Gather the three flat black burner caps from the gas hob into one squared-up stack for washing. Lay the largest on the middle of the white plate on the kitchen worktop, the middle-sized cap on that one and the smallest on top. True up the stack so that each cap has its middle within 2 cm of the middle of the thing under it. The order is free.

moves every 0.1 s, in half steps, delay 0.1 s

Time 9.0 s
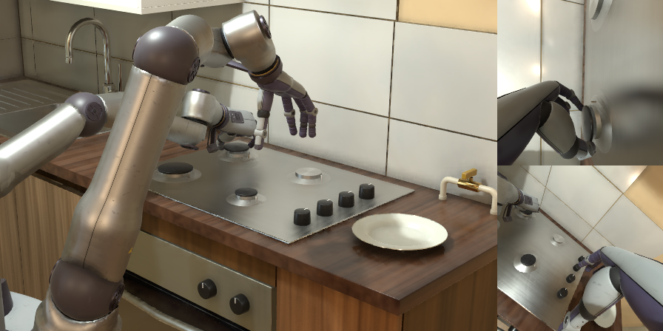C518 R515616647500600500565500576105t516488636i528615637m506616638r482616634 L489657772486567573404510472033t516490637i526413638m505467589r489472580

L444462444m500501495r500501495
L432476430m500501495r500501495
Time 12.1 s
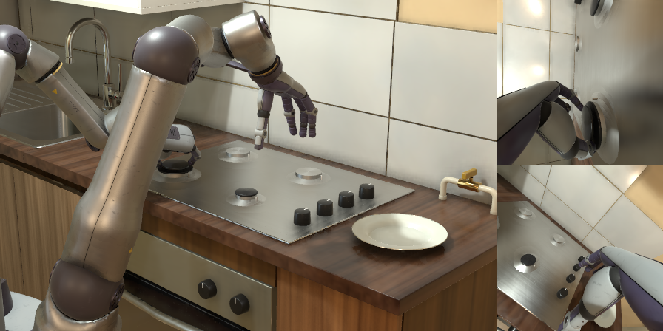C518 R515616647500600500565500576105t516488636i528615637m506616638r482616634 L453657733486568572404510472033t516490637i526413638m505468578r489472571

L500498500i500499500
L500490500t500502500i500499500
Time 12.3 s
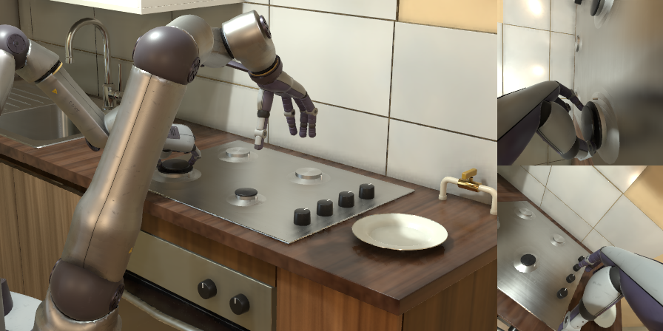C518 R515616647500600500565500576105t516488636i528615637m506616638r482616634 L453657733486568572404510472034t516491637i526412638m506468578r489472571

L500482500t500503500i500498500
L500474500t500503500i501494500m500499509r500499508
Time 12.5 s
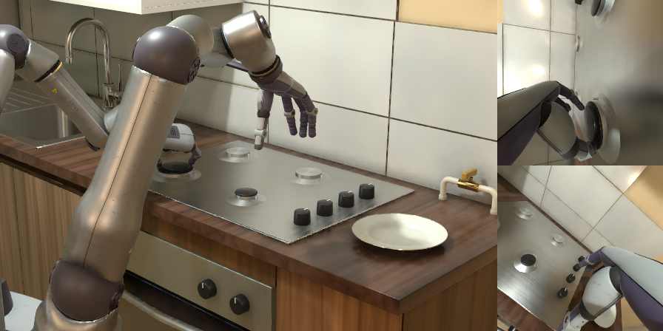C518 R515616647500600500565500576105t516488636i528615637m505616638r482616634 L453656733486568572404510472035t516491637i526412638m505468578r489472571

L500470500t500501500m500499513r500499510
L500480500m500498513r500498510
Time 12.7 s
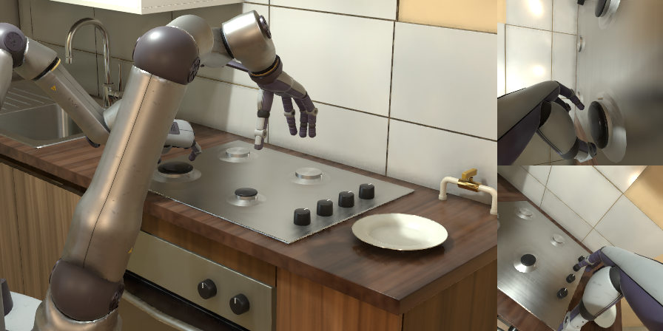C518 R515616647500600500564500576105t516488636i528615637m505616638r482616634 L453653734486568572404510472038t516493637i526409638m505468580r489472572

Lt500499500m500497510r500498509
L500500500m500497507r500499507
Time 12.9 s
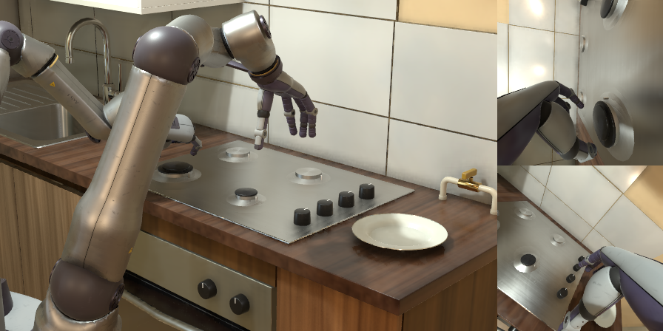C518 R515616647500600500565500576105t516488636i528615637m505616638r482616634 L453650734486568572404510472040t516494637i526406638m505467590r489471580

Lm500498505r500499505
hold
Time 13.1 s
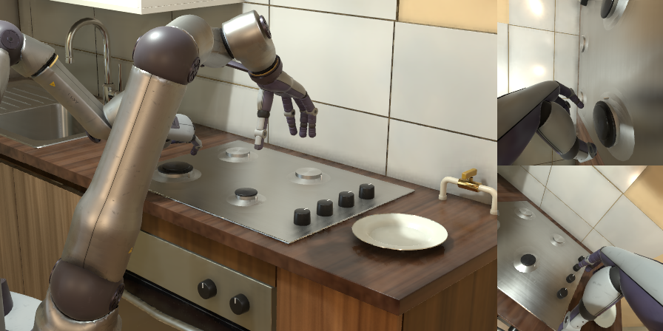C518 R515616647500600500565500576105t516488636i528615637m505616638r482616634 L453650734486568572404510472041t516493637i526406638m505465595r489470585

Rr500499500
Rr502483502 Lr500500501
Rr505447493
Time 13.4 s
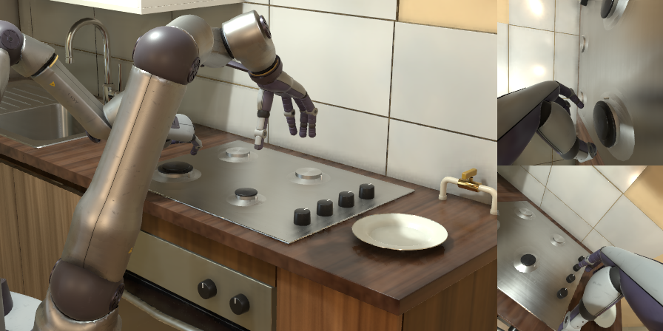C518 R515616647500600500564500576105t516488636i528615637m506616638r482616634 L453650734486568572404510472041t516493637i526406638m506464598r489469587

Rr506427470
Rr505440461
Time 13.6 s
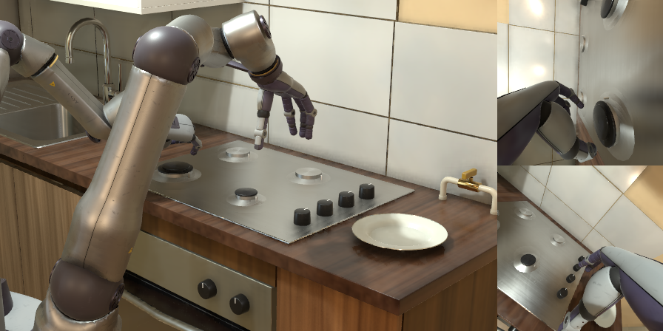C518 R515616647500600500565500576105t516488636i528615637m505616638r484594636 L453650734486568572404510472041t516493637i526406638m505464598r489469588

Rr502468463
hold
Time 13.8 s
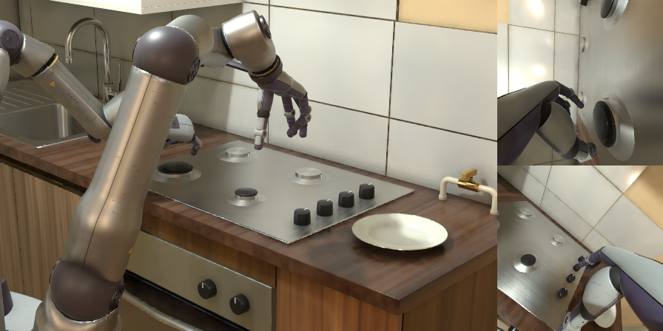C518 R515616647500600500565500576105t516488636i528615637m506616638r488551618 L453650734486568572404510472041t516493637i526406638m505464598r489469588

Rr500496491
R499502502t500502501i500498501m500497500r500498496 L500496500
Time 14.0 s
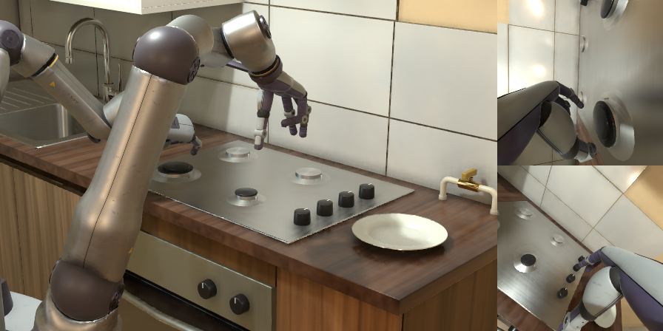C518 R515616647500600500565500576105t517488636i528615637m506616638r489532592 L453650734486568572404510472041t516493637i526406638m505464598r489469588

R493512517500498500500t500508501i499492501m500492500 L497480500
R487526535500494500500t500512501i499489500m500488500 L489462502
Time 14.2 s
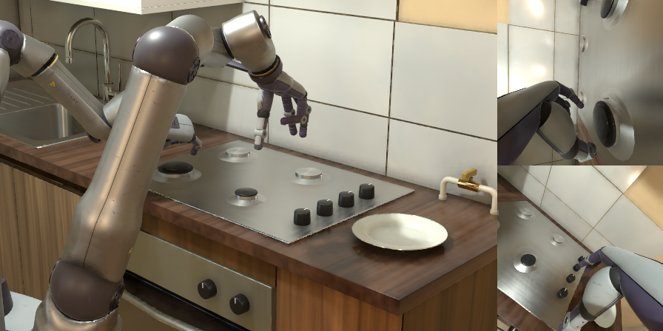C518 R515616647500600500565500576105t517488636i528615637m506616638r489531590 L453650734486568572404510472041t516493637i526406638m506464598r489469588

R479540556500492500500t500512501i499489500m500488500 L466450510500496500500
R472552572501490498500i499492499m500495500 L441446516500492500500
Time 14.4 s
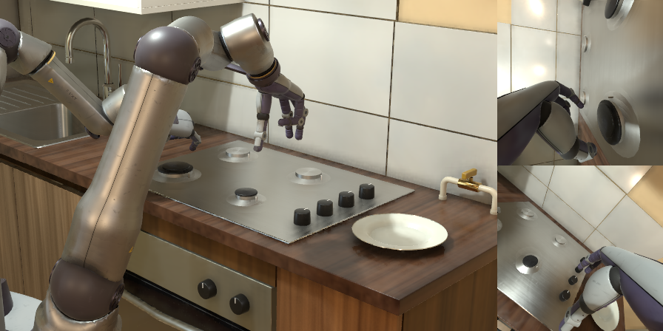C518 R513619650500600500563501578097t517494636i528607639m505608638r489530589 L452646734486567572404510472041t516493637i526406638m505464598r489469588

R467560582501488498500m500495500 L419454522500484500500
R467560582501488498500i500501500m500499500 L409464525500478500500
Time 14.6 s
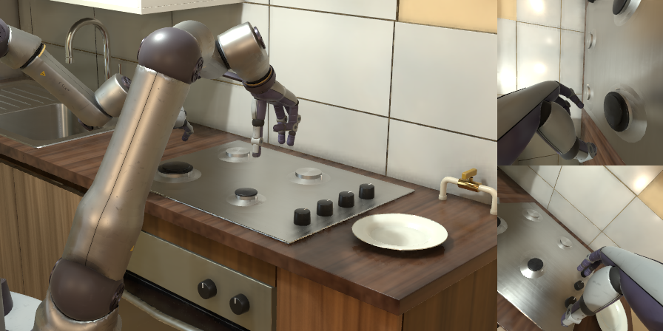C518 R510625658500600500560500580083t517502639i527601638m505602638r489530589 L446640735484567572405510470041t516493637i526406638m505464598r489469588

R467562585503488500500t500502500i500495500m500493499r500500498 L403472528500476500500
R469562584503488500500t500499499i500499500m500498500r500500499 L403474528500478500500
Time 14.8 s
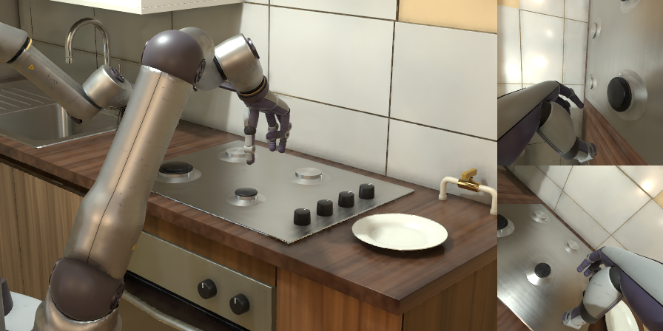C518 R507631667501600500556500583081t517502637i527600638m505601638r489530589 L435636738478567571408510462041t516493637i526406638m506464598r489469588

R467566582503486500500t500502500i500498500m500498500 L403476528500478500500
R469566576503486500500t500513500i500495500m500495500r500499497 L407478526500480500500
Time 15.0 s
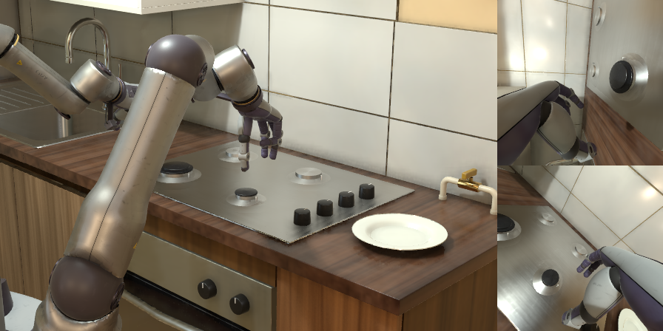C518 R504636674500600500554500584078t517503637i527598638m506598637r489530588 L427634740474567569410510457041t516493637i526406638m506464598r489469588

R478564561503490500500t500502500i500501500m500501500r500500501 L419480522499484502500
R484560545 L431482519499486502500
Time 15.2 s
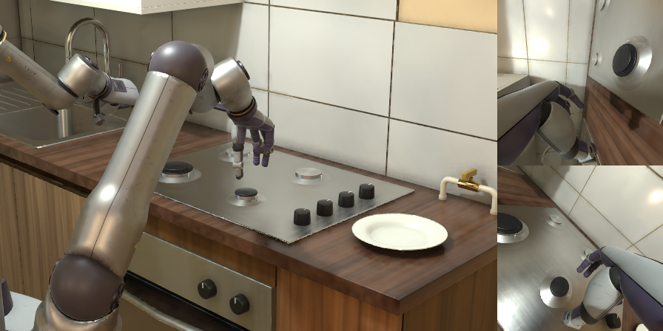C518 R500645685501600501548499588074t517506637i527597638m506597638r489530587 L414631743468568567415511448041t516493637i526406638m505464598r489469588

R492550524 L448486514502488501500
R496538509500500500500 L462492512502492501500
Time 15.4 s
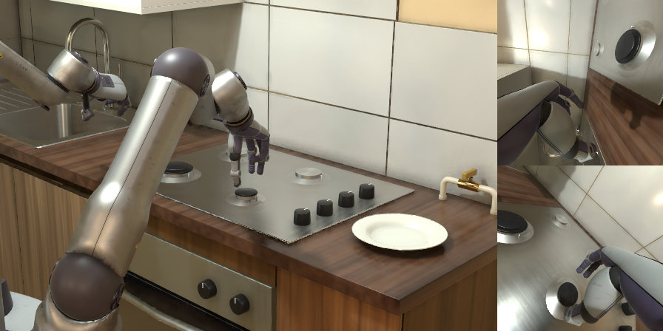C518 R498652690501600501546499589074t517507637i527597638m506597638r489530588 L406629745465568564418510444041t516493637i526406638m505464598r489469588

R500522503 L481496506500496500500
hold
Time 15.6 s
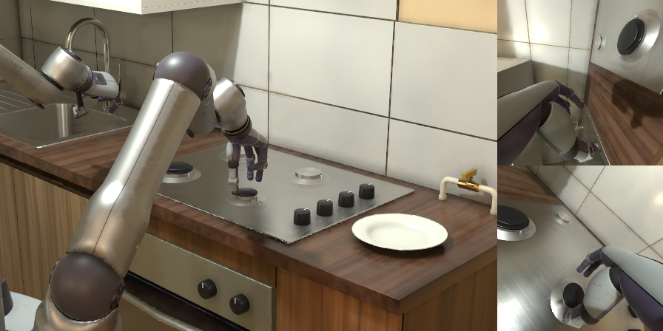C518 R498656691501600501546499589077t517505637i527598638m506599638r489530588 L402628746462567564419510442041t516493637i526406638m505464598r489469588

hold
hold
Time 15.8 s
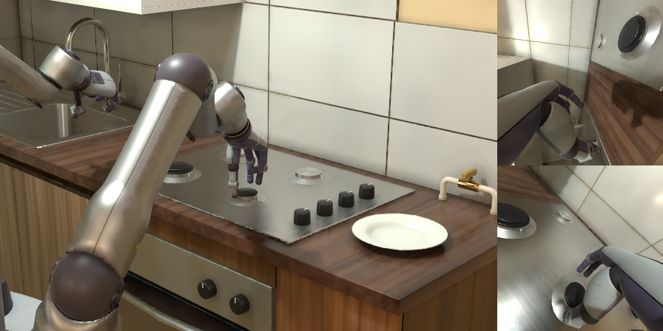C518 R498658691501600501546499589077t517505637i527598638m506599638r489530588 L401628747462567563420510441041t516493637i526406638m506464598r489469588

R501500498
R502504497
R504508495
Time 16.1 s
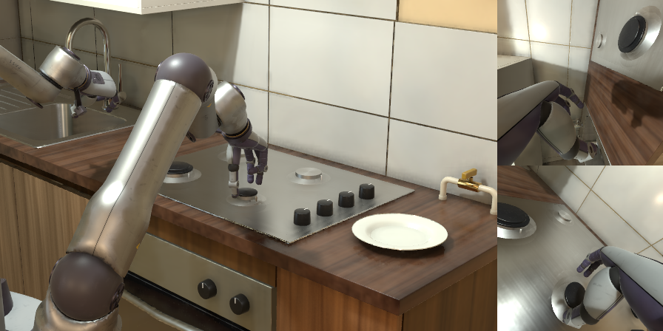C518 R498658691501600501546499589077t517505637i527598638m505599638r489530588 L401628747462567563420510441041t516493637i526406638m505464598r489469588

R505510494
R506510495
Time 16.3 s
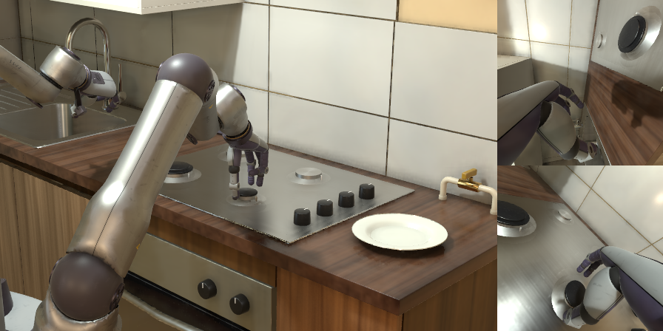C518 R498658691501600501546499589077t517505637i527598638m506599638r489530588 L401628747462567563420510441041t516493637i526406638m506464598r489469588

R505508496
R502510497500502500500
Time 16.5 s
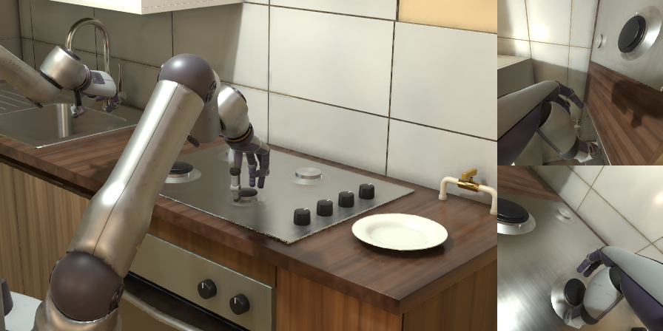C518 R499660690501600501546499589077t517505637i527598638m506599638r489530588 L401628747462567563420510441041t516493637i526406638m505464598r489469588

R501510498
R501512498
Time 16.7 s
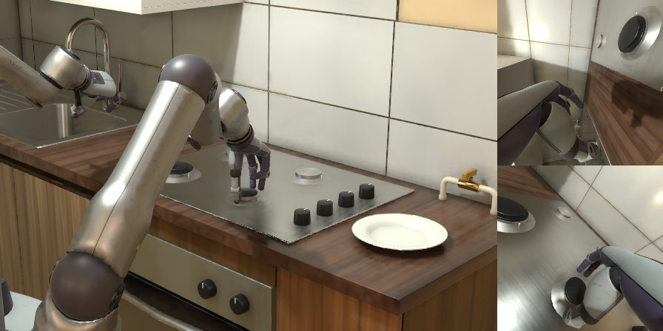C518 R499661689501600501547499588077t517505637i527598638m505599638r489530588 L401628747462567563420510441041t516493637i526406638m505464598r489469588

R500512500
R500512500
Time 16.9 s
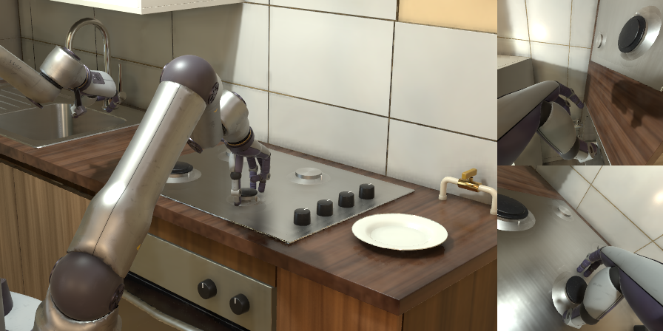C518 R499662689501600501547498588077t517505637i527599638m506599638r489530588 L401628747462567563420510441041t516493637i526406638m506464598r489469588

R500500500
hold
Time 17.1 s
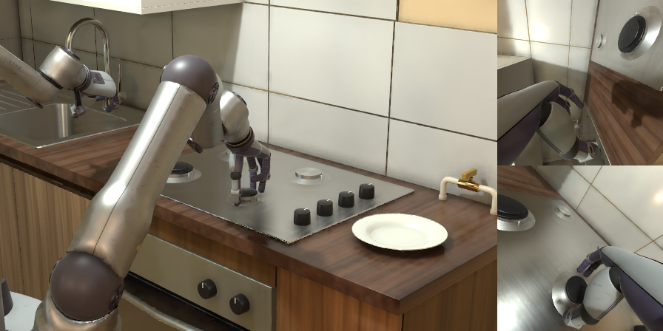C518 R499662689500600501547499588077t517505637i527599638m506599638r489530588 L401628747462567563420510441041t516493637i526406638m505464598r489469588

hold
Rt500499500
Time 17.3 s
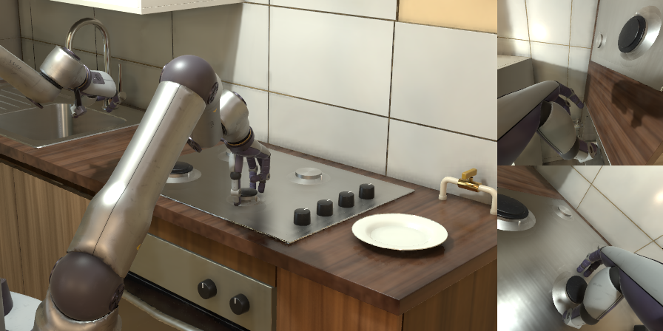C518 R499662689500600501547499588077t517505637i527599638m505599638r489530588 L401628747462567563420510441041t516493637i526406638m505464598r489469588

hold
hold
R500492500t500505500i499494500m500494500
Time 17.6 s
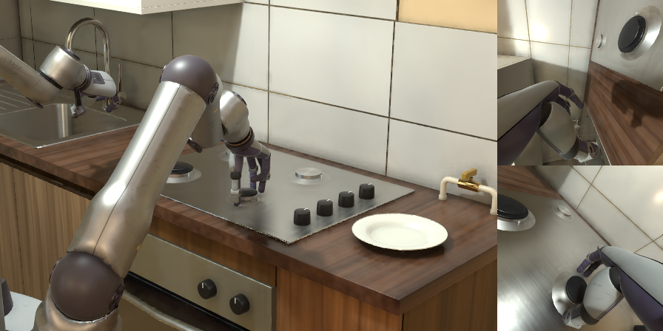C518 R499662689501600501547499588077t517504637i527599638m505599638r489530588 L401628747462567563420510441041t516493637i526406638m505464598r489469588

R500488500t500511500i499488500m500489500
R499490502t500512500i499488500m500488500
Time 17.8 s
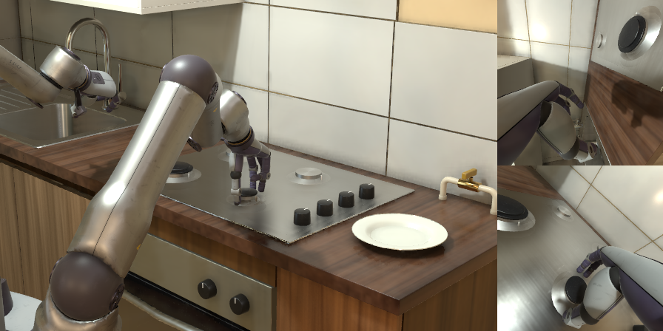C518 R499661689501600501547499588072t517507637i527595638m505596638r489530588 L401628747462567563420510441041t516493637i526406638m505464598r489469588

Rt500511500i499488500m500488500
R500498500t500510500i499490500m500489500
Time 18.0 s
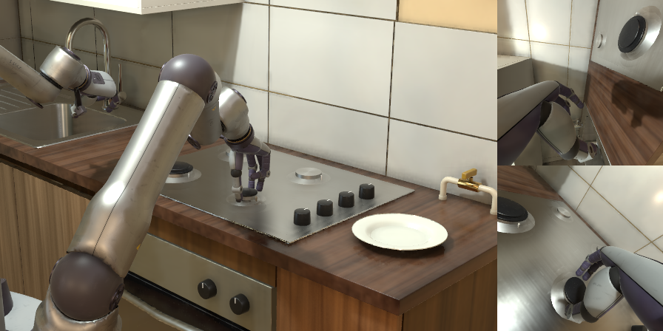C518 R499660689501600501547499588055t517515637i526587638m505587638r489530588 L401628747462567563420510441041t516493637i526406638m505464598r489469588

Rt499509500i500495500m500495500
Rt500499500i500499500m500501500
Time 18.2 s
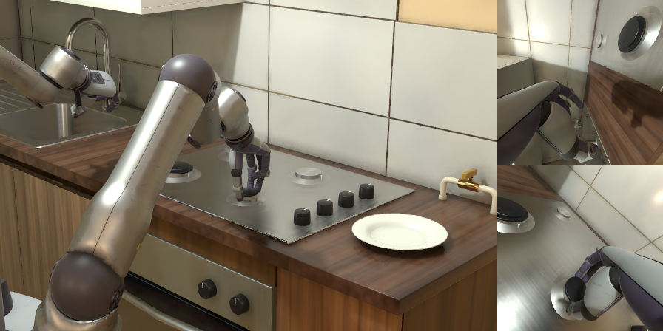C518 R499660689501600501547499588047t517518637i525582638m506582638r489530588 L401628747462567563420510441041t516493637i526406638m506464598r489469588

Rt500503499i500498499m500499499r500500498
Rt501508498i500495499m500496498r500499495
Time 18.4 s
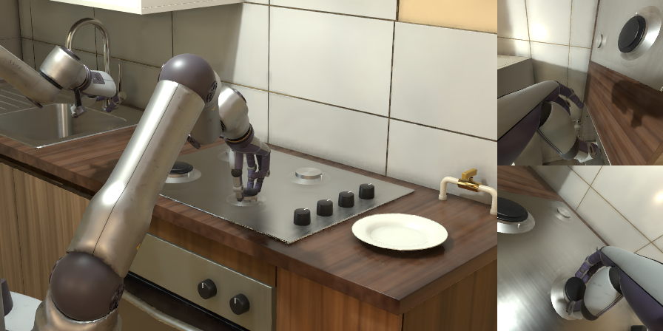C518 R499660689501600501547499588047t517518637i525582638m505582638r489530588 L401628747462567563420510441041t516493637i526406638m505464598r489469588

Rt501511498i500494499m500494498
R500498500r500499495
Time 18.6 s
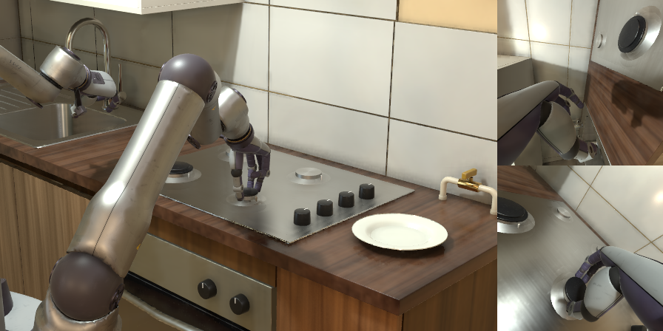C518 R499660689501600501547499588045t517519637i525581638m506580637r489530585 L401628747462567563420510441041t516493637i526406638m505464598r489469588

R500486500t501512498i499493499m500494499r500499495
R496472505r500499495
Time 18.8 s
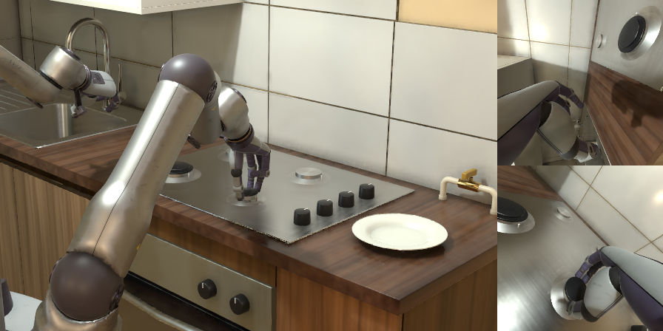C518 R499660689501600501547499588045t517519637i525581638m505580637r489529582 L401628747462567563420510441041t516493637i526406638m505464598r489469588

R481458519r500499495
R464452533500498500500t500511499r500499495
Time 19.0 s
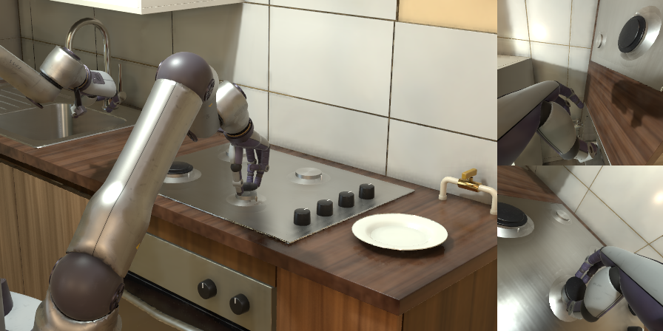C518 R499656690501600501547499588044t517519636i525581638m506580637r489529579 L401628747462567563420510441041t516493637i526406638m506464598r489469588

R441462551503494500500r500499495
R427476566504488498500r500500495
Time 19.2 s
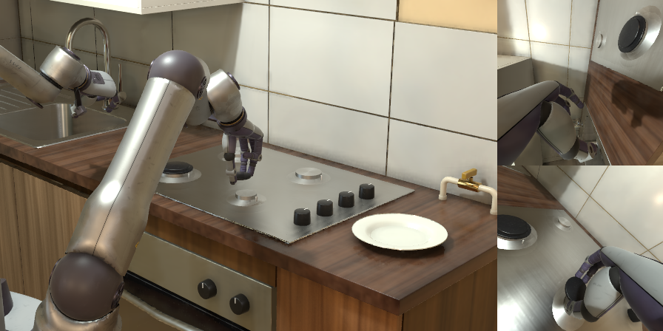C518 R495652693501600502547498588044t517519637i525581638m505580637r489528577 L401628747462567563420510441041t516493637i526406638m506464598r489469588

R420490572505488496500
R420496572505490496500t501512498m500495499r500500497
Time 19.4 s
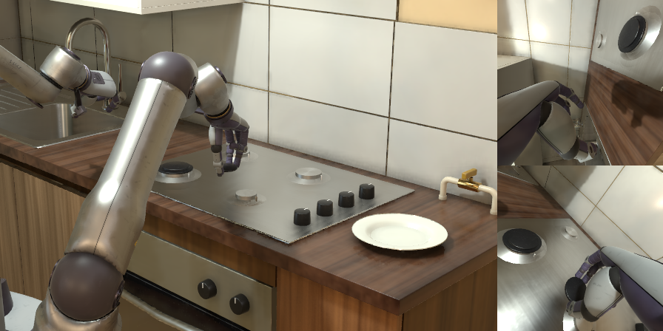C518 R485649702501600503542496591045t517519637i525581638m505579637r489528573 L401628747462567563420510441041t516493637i526406638m506464598r489469588

R420500572506490499500
R422500572506490499500
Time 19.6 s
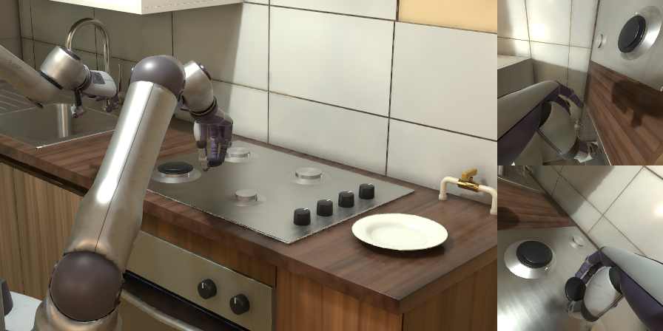C518 R476648710502600505538494592044t517519637i525581638m506580637r489528571 L401628747462567563420510441041t516493637i526406638m505464598r489469588

R422500572506488499500
R424502570507488498500
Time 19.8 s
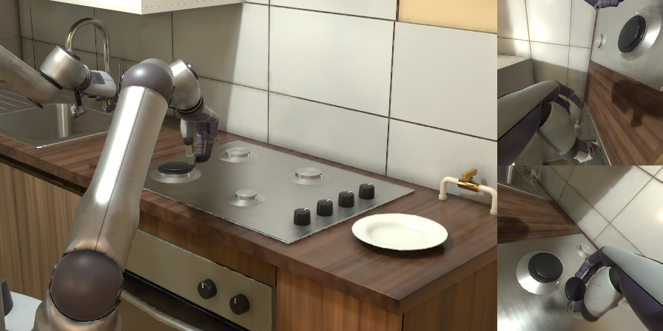C518 R468648718502600507535493593044t517519637i525581638m505580638r489528571 L401628747462567563420510441041t516493637i526406638m506464598r489469588

R434506563504492498500
R449510552503494500500
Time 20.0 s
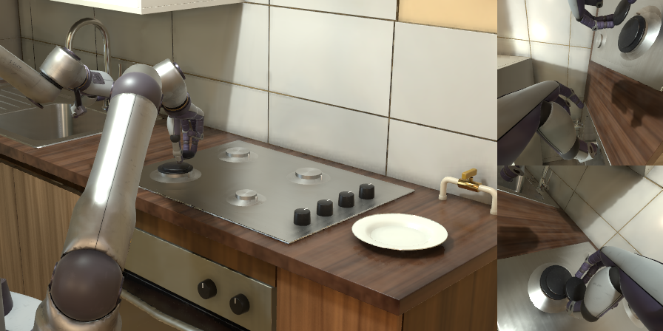C518 R460649726503600509531491595044t517519637i525581638m505580638r489528571 L401628747462567563420510441041t516493637i526406638m506464598r489469588

R466516540
R481518526
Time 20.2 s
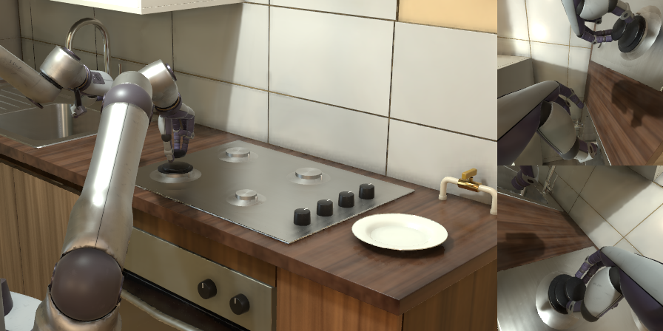C518 R455650731503600510529490595044t517519637i525581638m506580638r489528571 L401628747462567563420510441041t516493637i526406638m505464598r489469588

R491512513
hold
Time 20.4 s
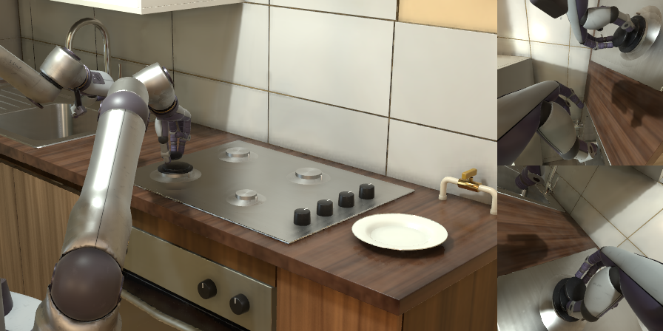C518 R453652733503599510529490595044t517519637i525581638m505580638r489528571 L401628747462567563420510441041t516493637i526406638m506464598r489469588

hold
hold
R503502500
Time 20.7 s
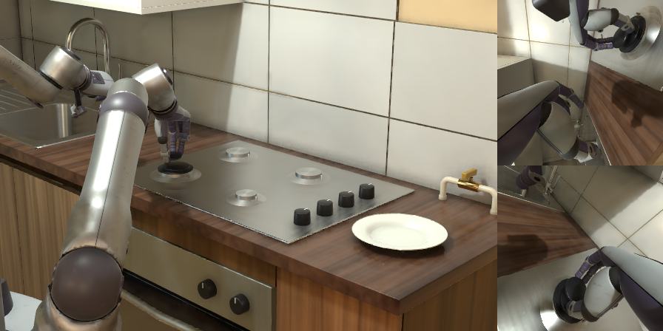C518 R453652734503599510529490595044t517519637i525581638m505580638r489528571 L401628747462567563420510441041t516493637i526406638m505464598r489469588

R504506498
R506508499
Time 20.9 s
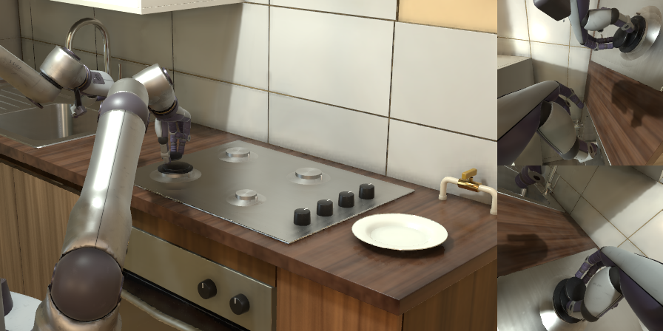C518 R454653733503599510529490595044t517519637i525581638m505580638r489528571 L401628747462567563420510441041t516493637i526406638m505464598r489469588

R507508498
R507510498501502498500
